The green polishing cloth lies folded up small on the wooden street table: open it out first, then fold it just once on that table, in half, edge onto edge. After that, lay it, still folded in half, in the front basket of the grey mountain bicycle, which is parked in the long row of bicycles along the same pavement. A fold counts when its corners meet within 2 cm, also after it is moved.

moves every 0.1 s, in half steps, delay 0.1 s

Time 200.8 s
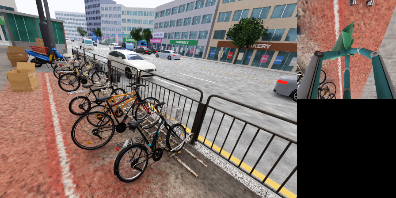C523 R614585018487598518402490481003t500497699i508506699m492507700e695562018

B513500500
B517500500
B520500500
B523500500
B526500500
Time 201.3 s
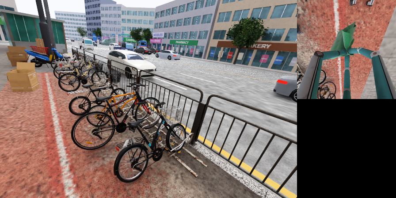C523 R608585025487598517402490481003t500497699i508506699m492507700e690562025

B530500500
B534500500
B537500500
B540500500
B543501501
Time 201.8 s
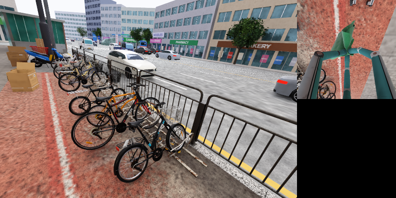C523 R597585039487598517402490481003t500497699i508506699m492507700e679562038

B546501501
B549500500
B552500500
B555500500
B557500501
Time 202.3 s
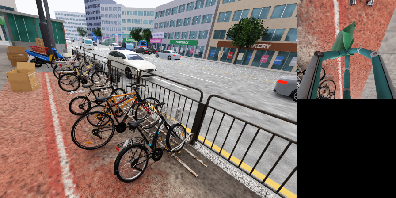C523 R581585059487598517402490481003t500497699i508506699m492507700e663562058

B560500501
B562500501
B564501500
B566500500
B569500500
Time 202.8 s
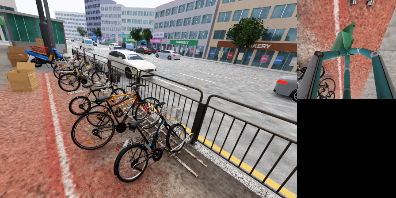C523 R561585084487598517402490481003t500497699i508506699m492507700e643562084

B571500501
B572501501
B574501500
B575500500
B577500501
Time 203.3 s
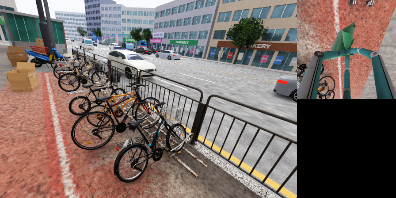C523 R535585116487598517402490480003t500497699i508506699m492507700e620562113

B578500501
B579501500
B579500500
B580500501
B581500501
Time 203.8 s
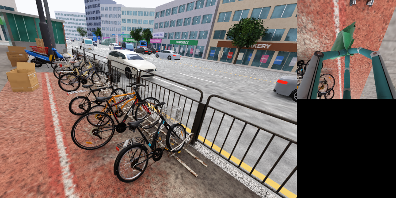C523 R512585145487598517402490480003t500497699i508506699m492507700e594562145

B582501501
B582501500
B582501500
B581500501
B581500501
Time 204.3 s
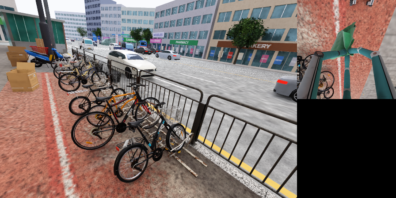C523 R483585180487598517403490480003t500497699i508506699m492507700e568562178

B581500501
B581500500
B579500500
B578501501
B578501501
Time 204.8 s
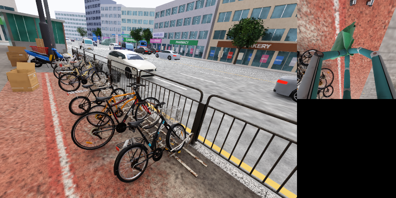C523 R460585210486598517403490480003t500497699i508506699m492507700e542562210

B577500501
B575500500
B573500500
B572500500
B570500501
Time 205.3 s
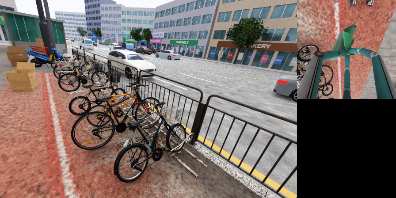C523 R436585239486598517403490480003t500497699i508506699m492507700e518562240

B568501501
B566501501
B564501500
B562500500
B560500500
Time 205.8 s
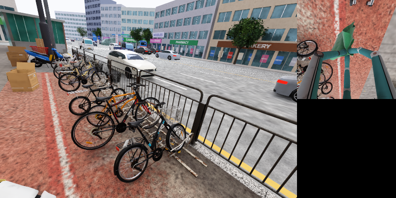C523 R414585265486598517403490479003t500497699i508506699m492507700e496562266

B557500501
B554500501
B551500500
B549500500
B546500500
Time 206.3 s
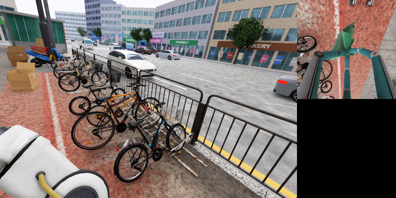C523 R397585287486598517403490479003t500497699i508506699m492507700e479562288

B542500501
B539501500
B536501500
B533500500
B529500501
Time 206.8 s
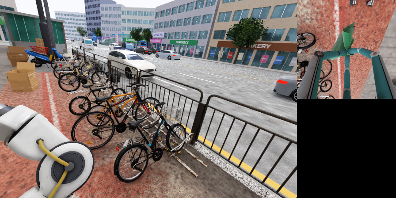C523 R384585302486598517403490479003t500497699i508506699m492507700e466562303

B526500500
B523500500
B520500500
B516500500
B512500500
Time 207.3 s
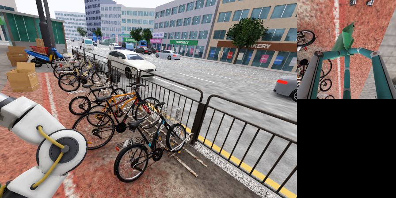C523 R377585311486598517403490479003t500497699i508506699m492507700e459562312

B508500500
B505500500
hold
B502500500
B505500500
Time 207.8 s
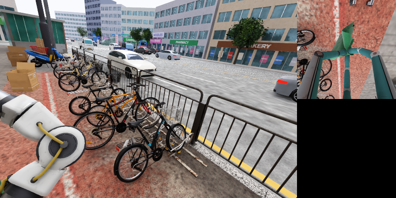C523 R376585313486598517403490479003t500497699i508506699m492507700e458562314

B510500500
B513500500
B517500500
B520500500
B524500500
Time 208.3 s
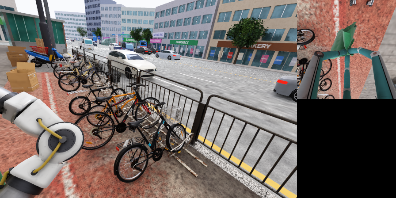C523 R371585318486598517403490479003t500497699i508506699m492507700e453562319

B527500500
B530500500
B533500500
B537501500
B541501500
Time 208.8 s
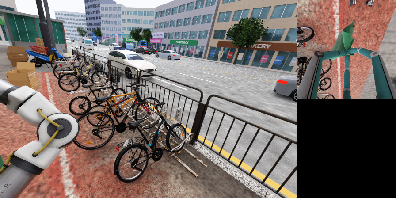C523 R361585331486598517403490479003t500497699i508506699m492507700e443562332

B543500500
B546500500
B549500500
B552500500
B554500500
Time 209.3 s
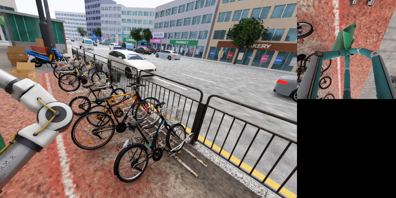C523 R346585349486598517403490479003t500497699i508506699m492507700e428562350

B557500500
B560500500
B562500500
B564501500
B567501500
